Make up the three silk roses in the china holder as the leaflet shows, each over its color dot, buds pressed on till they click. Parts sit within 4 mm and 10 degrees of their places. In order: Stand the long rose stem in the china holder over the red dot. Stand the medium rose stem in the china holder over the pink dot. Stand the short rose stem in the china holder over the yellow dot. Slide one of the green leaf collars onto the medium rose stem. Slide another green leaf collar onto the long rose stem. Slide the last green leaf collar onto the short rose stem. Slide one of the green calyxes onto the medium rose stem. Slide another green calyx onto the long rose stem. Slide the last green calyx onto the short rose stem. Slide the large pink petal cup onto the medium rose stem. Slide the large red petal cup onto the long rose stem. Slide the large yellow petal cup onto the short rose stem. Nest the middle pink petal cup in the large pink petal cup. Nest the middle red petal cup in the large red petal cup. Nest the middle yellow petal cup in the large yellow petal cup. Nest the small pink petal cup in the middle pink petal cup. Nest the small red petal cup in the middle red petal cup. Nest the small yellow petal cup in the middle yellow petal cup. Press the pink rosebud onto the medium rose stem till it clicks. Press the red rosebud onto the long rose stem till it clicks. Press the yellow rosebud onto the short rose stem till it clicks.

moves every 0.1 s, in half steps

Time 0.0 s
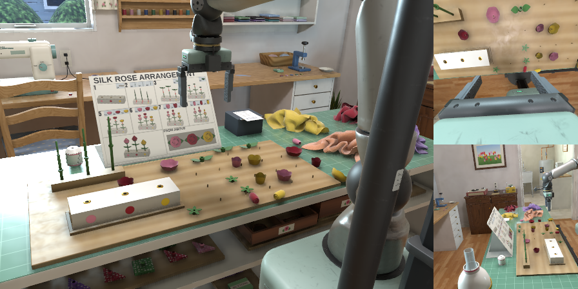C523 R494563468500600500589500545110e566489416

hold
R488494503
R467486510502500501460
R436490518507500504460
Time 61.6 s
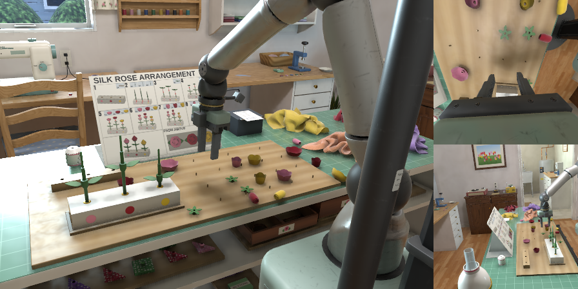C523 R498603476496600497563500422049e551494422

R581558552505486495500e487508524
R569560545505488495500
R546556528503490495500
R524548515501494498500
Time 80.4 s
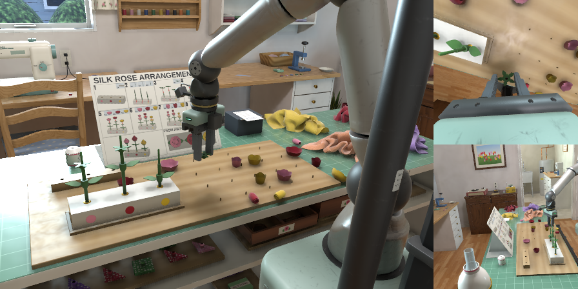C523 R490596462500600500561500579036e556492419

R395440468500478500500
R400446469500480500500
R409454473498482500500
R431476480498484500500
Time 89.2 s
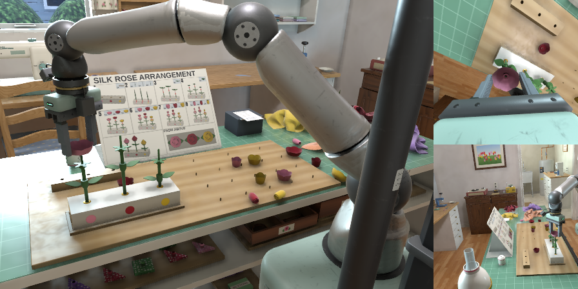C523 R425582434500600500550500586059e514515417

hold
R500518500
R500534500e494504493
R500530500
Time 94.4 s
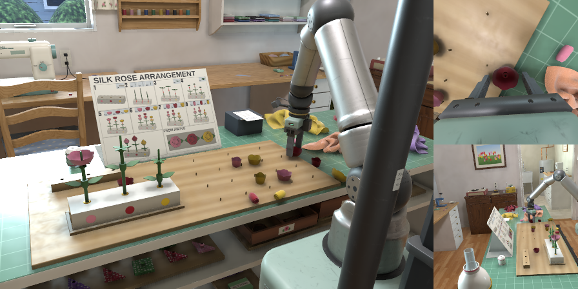C523 R569625536500600500554500584069e563511465

hold
R500500500500500500497
hold
R500500500500500500497
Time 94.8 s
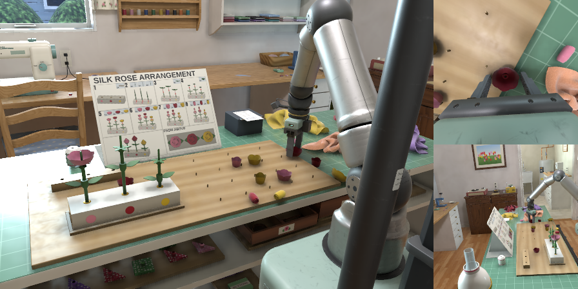C523 R569625537500600500554500584063e562511465

hold
R500498500500500500497
hold
R500500500500500500497
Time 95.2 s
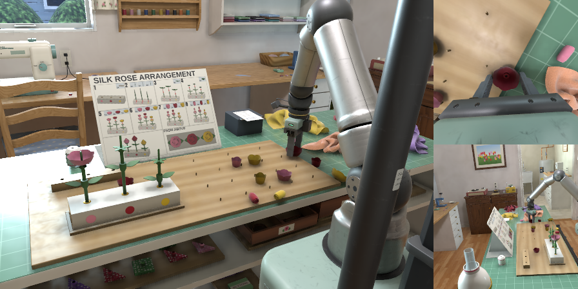C523 R569625536500600500554500584059e562511465

hold
hold
R500496500
R498476499
R492456494
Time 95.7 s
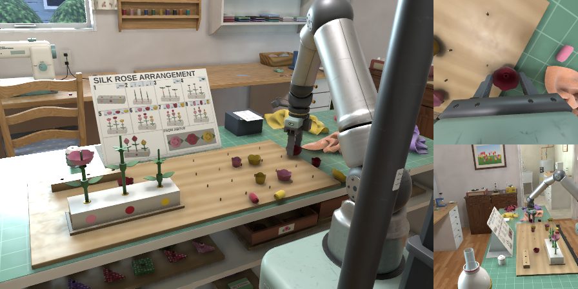C523 R569623536500600500554500584059e562510464

R469444477500498500500
R442442459500496500500
R422446443500496500500
R412452435498496500500
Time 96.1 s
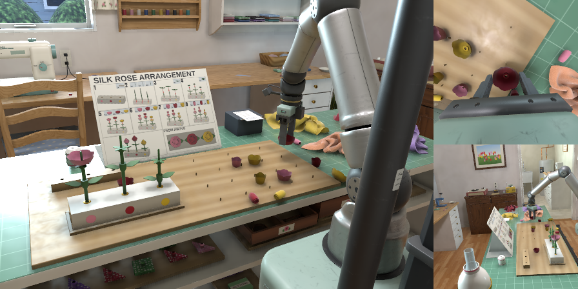C523 R558611528500600501552500585059e560502452

R406456430498494500500
R406458430500494500500
R406462430500494500500
R404464429498494500500
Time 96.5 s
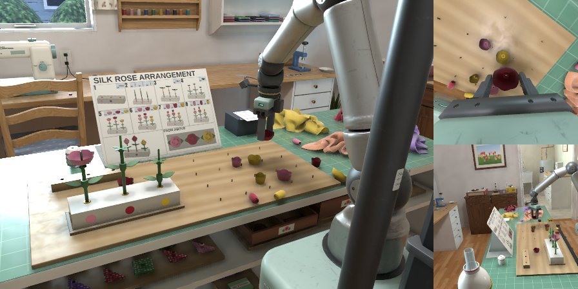C523 R537601513500600501549500587059e559496438

R404464429498494500500
R405466431500494500500
R405466431500494500500
R404464429498494500500
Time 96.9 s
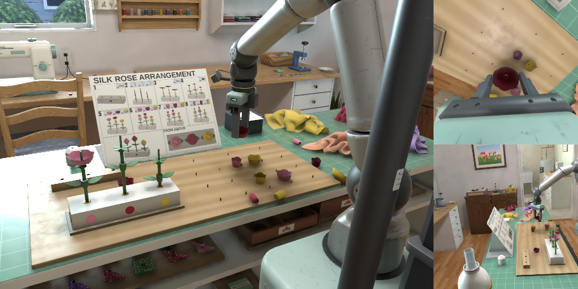C523 R516594497500600500545499590059e558493429

R406464430498494500500
R405464431500494500500
R404464429500494500500
R404464429
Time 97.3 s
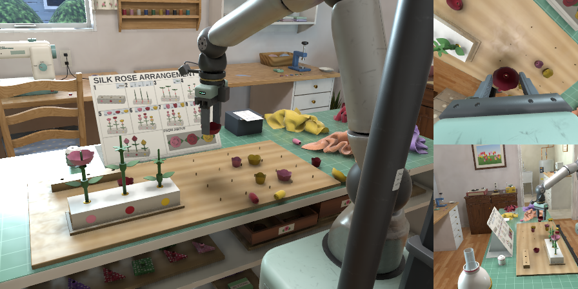C523 R495585481500600500540499591059e555492423

R405466431498496500500
R405466431498494500500e466510486
R406466430500494502500
R408466430500494502500
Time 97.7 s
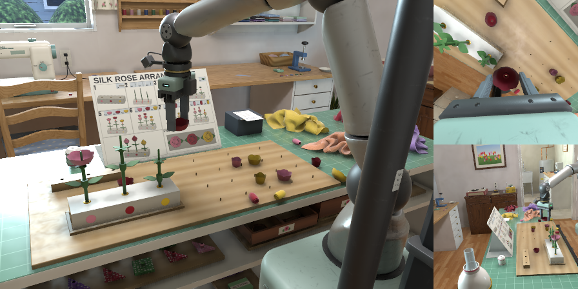C523 R474578466500600500537500593059e548494420

R412470435500494500500
R415472439500494500500
R417476440
R424482445498496500500
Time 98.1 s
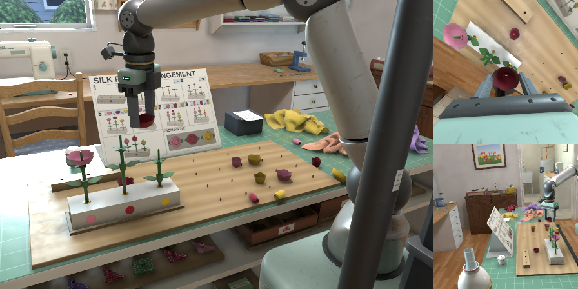C523 R455571452500600500534500594059e538498419

R442494457
R462502470500498500500
R480504486
R493502496500498502500
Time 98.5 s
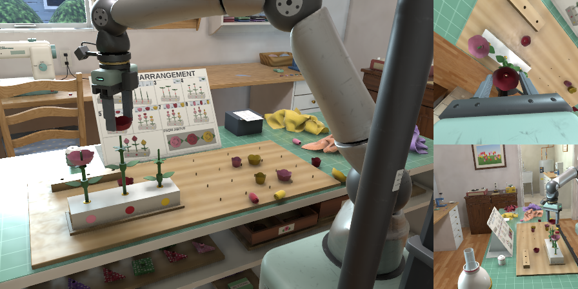C523 R445571445501600500532500595059e531502419

hold
hold
R500510500495500503500
R500518500489500507500
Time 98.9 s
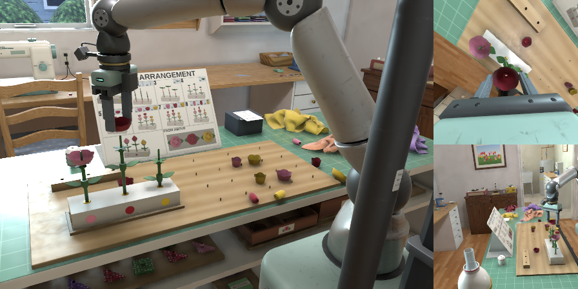C523 R445572444499600499531502595059e532502419

R500522500
R500520500
R500512500
R500504500
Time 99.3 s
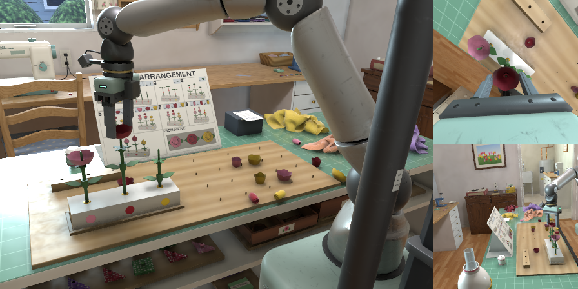C523 R445576444497600495531505595059e532502420

hold
hold
hold
R500518502
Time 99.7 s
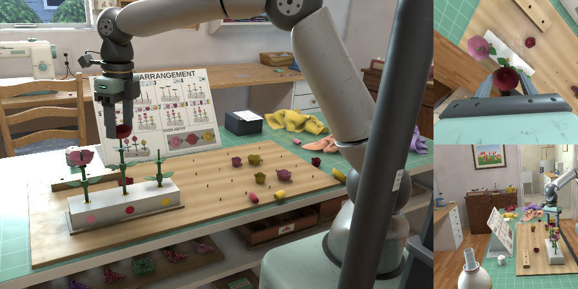C523 R445576444497600495531505595059e532502420

R500534502
R500530500
R500516498
R500506500
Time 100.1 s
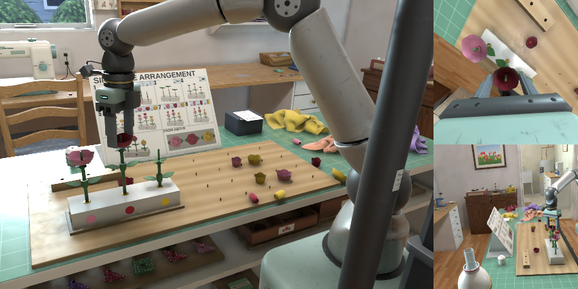C523 R445581444497600495531505595059e531502420

R500502500500500500510
hold
hold
hold
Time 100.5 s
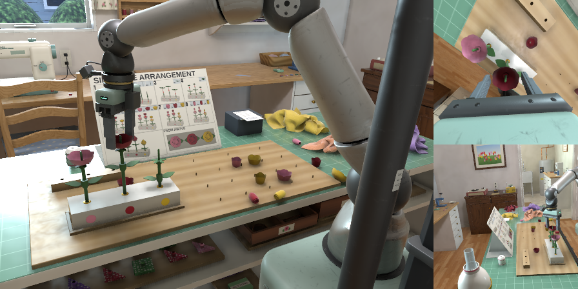C523 R445582444497600495531505595069e531502420

R500496500
R500476500
R502458501
R518464508500498502500
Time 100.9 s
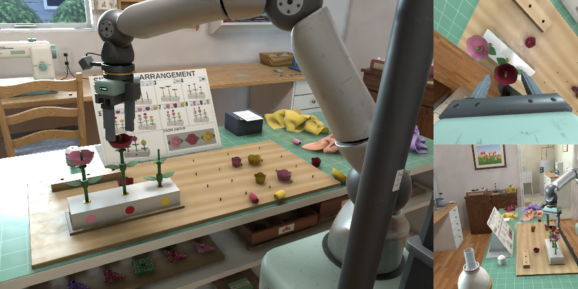C523 R446576445497600496531505595069e532502420

R537482516501494504500
R568496524501490506500
R595508532504486507500
R611516538504484509500
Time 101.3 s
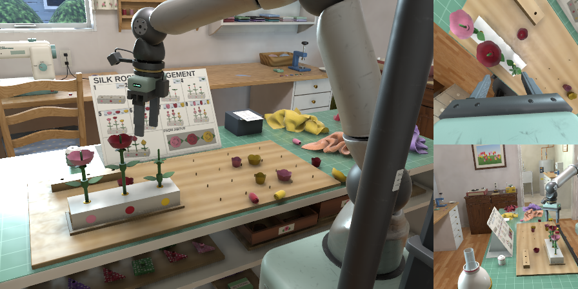C523 R459575450493600497524505597069e545495419

R615520539502482510503
R615522539502482508500
R613524540502484508500
R613524540502484510500
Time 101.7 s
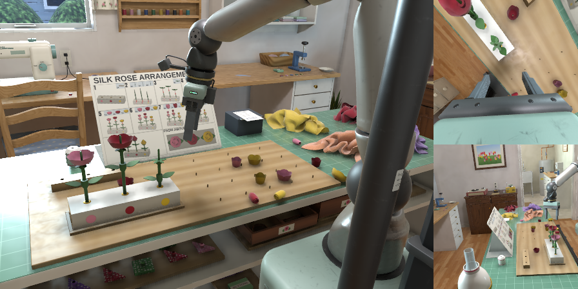C523 R488581460485599497509504600072e564489415

R615524539502484510500
R614524538502484508500
R612526538502484508500
R613524540502484508500
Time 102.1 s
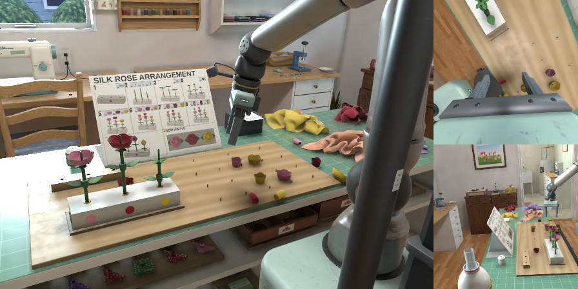C523 R510586467478598496498503600072e577488409

R613524540500482510500
R612524538500482510500
R612524538500484508500
R612524538500484508500
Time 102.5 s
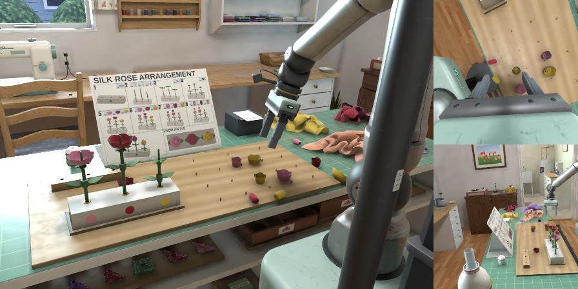C523 R538592477471595493484502599072e581488408

R612526538500482508500
R612526538500482508500
R612524538498484509500
R610526537498484509500
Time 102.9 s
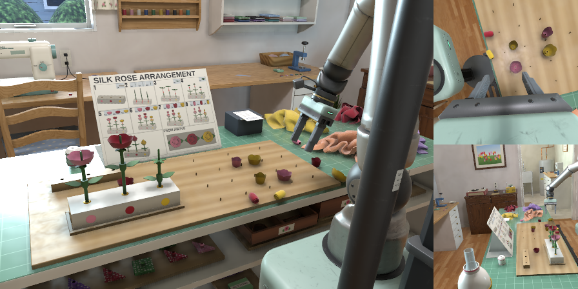C523 R563597485464593488471501596072e578489418

R608526535500484508500e470518586
R601528535500484508500e474524595
R596530532498484507500
R592534529498486507500
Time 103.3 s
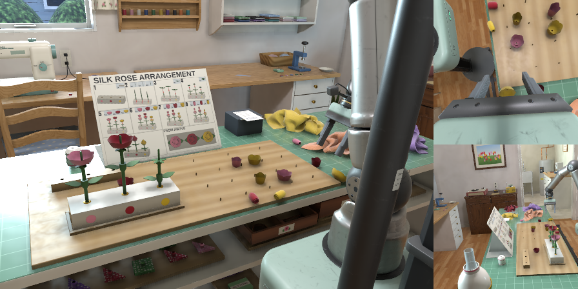C523 R583603492461590483461501592072e573494439

R579536526498488507500
R556538519499490504500
R534538512499494502500
R516524504
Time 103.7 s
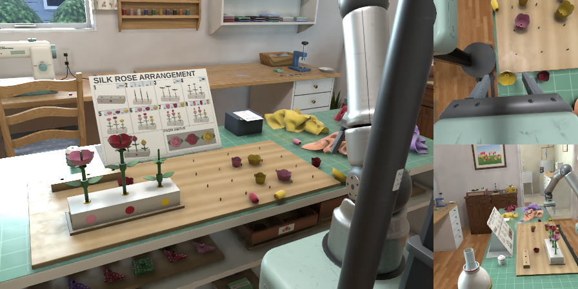C523 R596612496458588478454501589072e576502455

R506508500500498500500
hold
hold
R496522501
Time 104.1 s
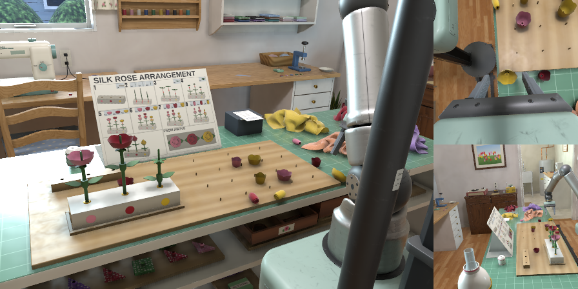C523 R597612496458588478453500589072e576502456

R497542503500502502500
R499552502e517520529
R502550500500500500500e526516522
R500542500e523512517
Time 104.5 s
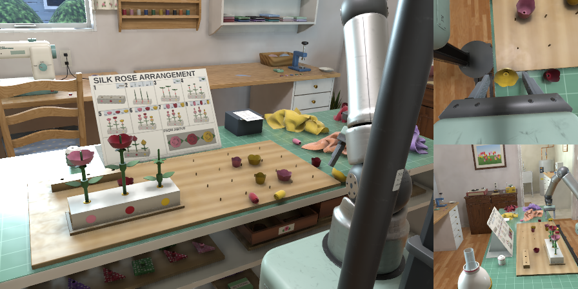C523 R596623496458588478454500589072e580506462

R500530500e517510512
R500514500
hold
hold
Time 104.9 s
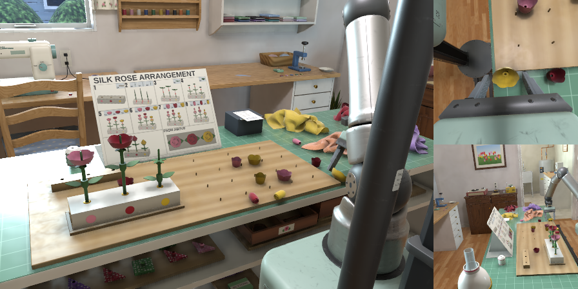C523 R596626496458588478454500589072e582507463

R500500500500500500497
hold
R500500500500500500497
hold
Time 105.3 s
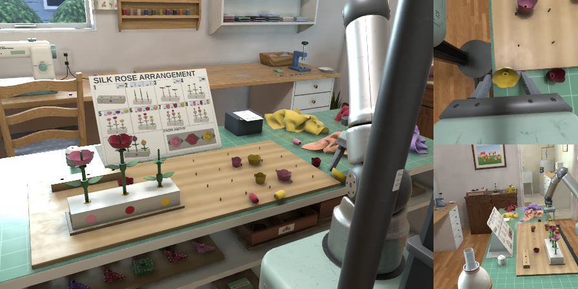C523 R596626496458588478454500589066e582507463

R500500500500500500497
hold
R500500500500500500497
hold
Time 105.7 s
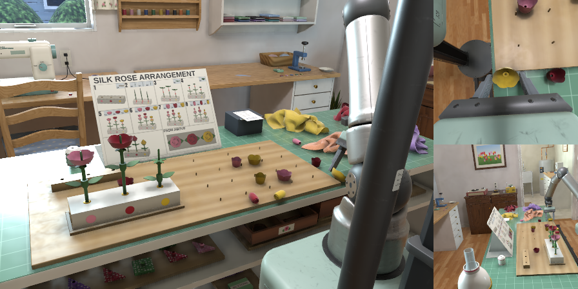C523 R596626496458588478454500589060e582507463

R500500500500500500497
hold
hold
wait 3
R500476500
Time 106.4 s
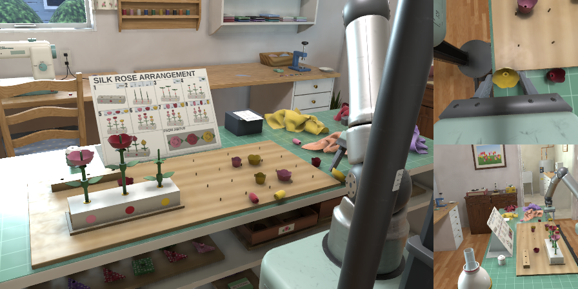C523 R596626496458588478454500589059e582507463

R491452498501502498500
R464444488504506493500
R434446481505510488500
R411452473505512486500
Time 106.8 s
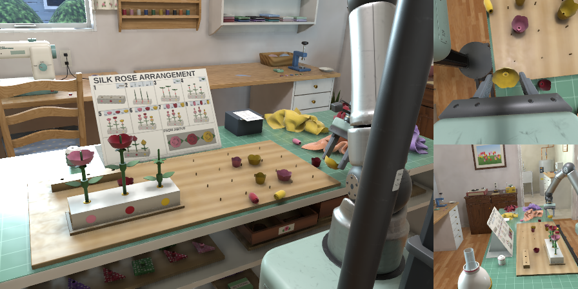C523 R586614494462591483459500591059e577499449

R398458470506514484500
R393464469506514484500
R391466467506514484500
R391468467504514483500
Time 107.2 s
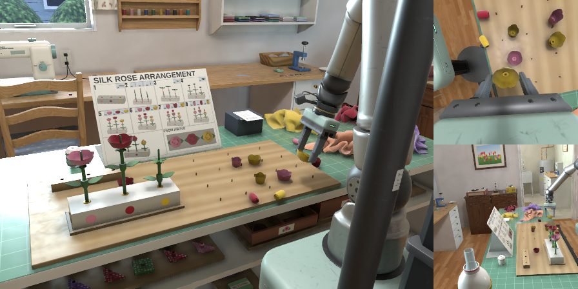C523 R562606486473596491469500595059e575490426

R390470465504514483500
R391472467504514484500
R391470467504516484500
R390470465504516483500
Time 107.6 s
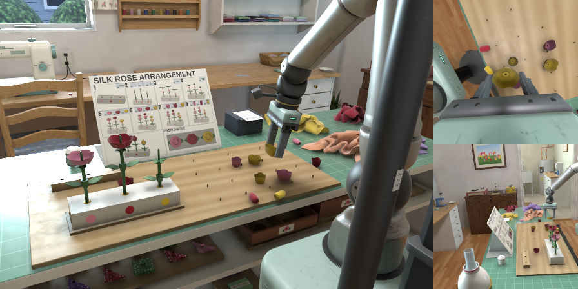C523 R538599479486599497480500598059e576488414

R390470465502514483500
R392470465502514483500
R392470465502516483500
R390470465502516483500
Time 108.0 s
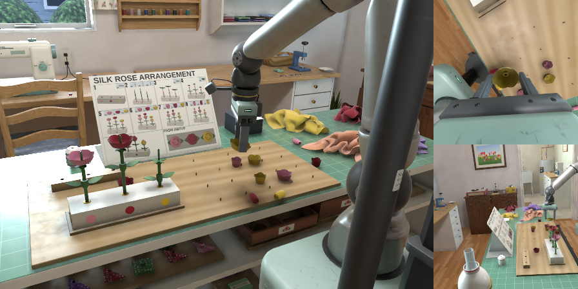C523 R514592471499600500490500600059e571488414

R390470465500514484500
R392470463500514484500
R392472465500514484500
R397474466501514485500e419524516
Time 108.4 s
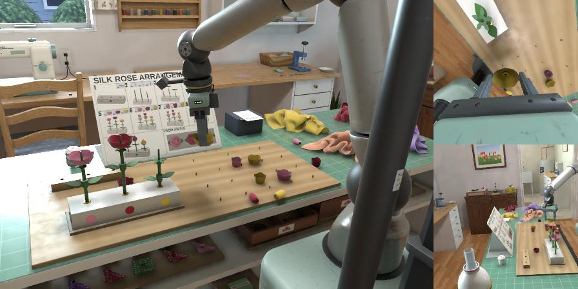C523 R490586463512599500501500600059e556492419

R401476467499512486500
R405478468499512486500
R413486472499512486500
R435496477499508488500
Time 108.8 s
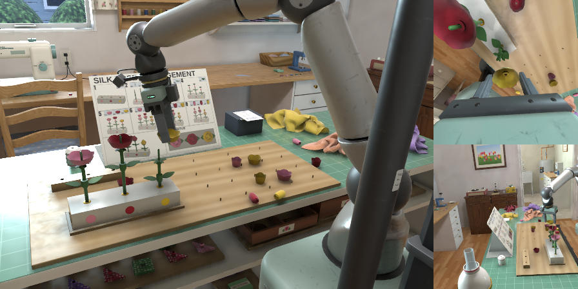C523 R470582456523597498510500600059e538499422

R455506484498506492500
R478506493
R494502500500502500500
hold
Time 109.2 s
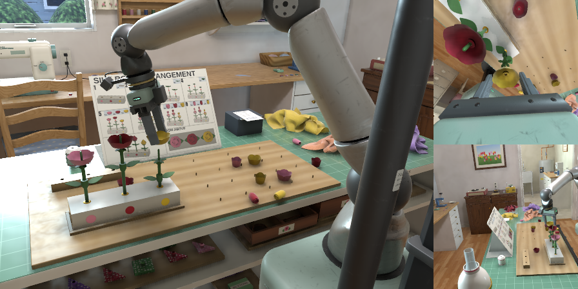C523 R466582455526597497512500599059e532503423

hold
R500512500
R500522500
R500522500
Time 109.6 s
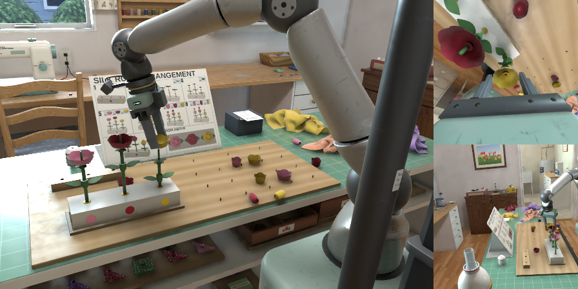C523 R466585455526597497512500599059e531503424

R500518500
R500510500
R500504500
hold
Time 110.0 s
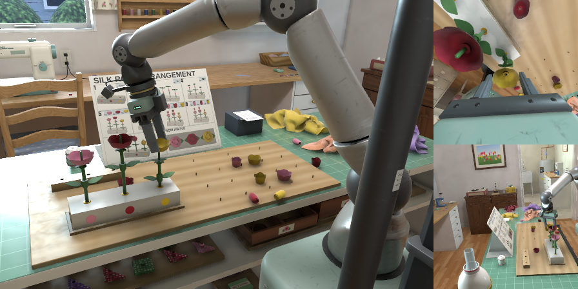C523 R466587455526597497512500599059e531503424

hold
R500518500
R500532500
R500530500
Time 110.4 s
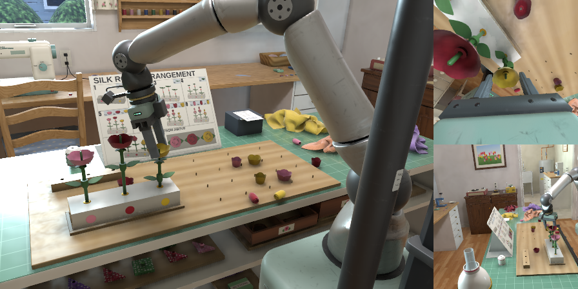C523 R466592455526597497512500599059e530504424

R500518500
hold
R500502500500500500510
hold
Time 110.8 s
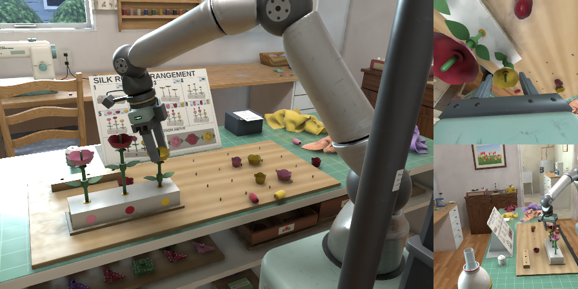C523 R466593455526597497512500599069e529504425

hold
hold
R500496500
R500476500
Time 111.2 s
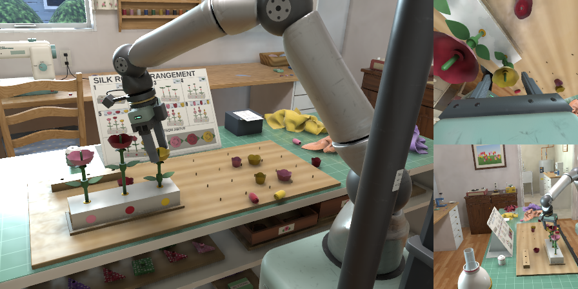C523 R466592455526597497512500599069e529504425

R502458501
R518462506500500502500
R539482515501502504500
R569500530501506506500
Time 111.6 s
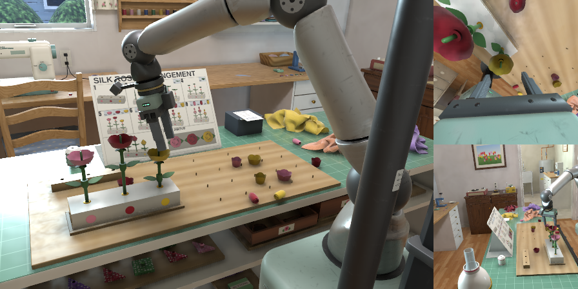C523 R472586457523597497513500599069e535501424

R592516539500506508497
R606524544500506508500
R608526545502506508497
R610528545502506508500
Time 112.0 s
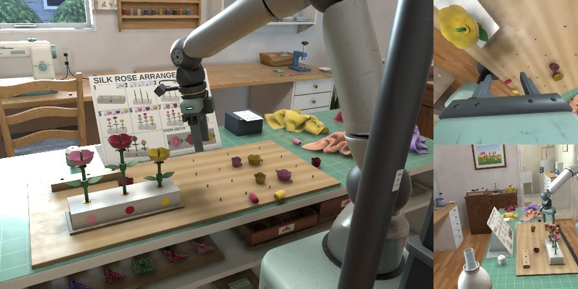C523 R495592467517599497518500598063e550494423

R610530545502508508497
R608530545502508508500
R608528545502506508500
R608528545502506508500
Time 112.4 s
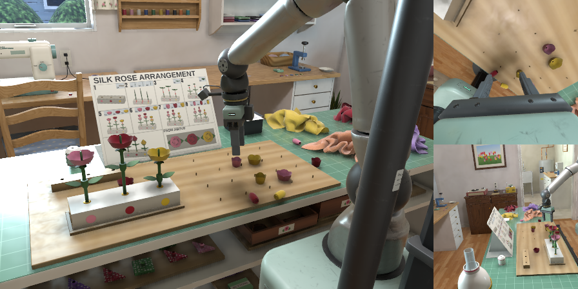C523 R516597476511599497523500597060e562491421

R608530545502506508500
R606532544504506507500
R601532543504508509500
R590536539502506508500
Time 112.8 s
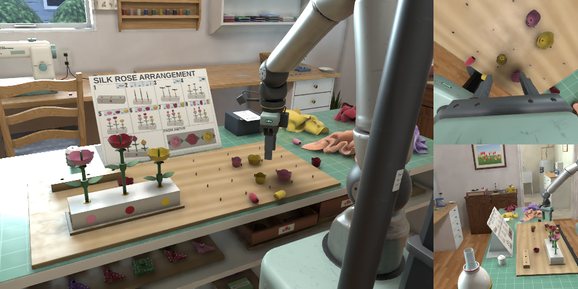C523 R542605487503600499529500596060e568490422

R579542534501506506500
R553546524503504503500
R532542513503502503500
R514524505
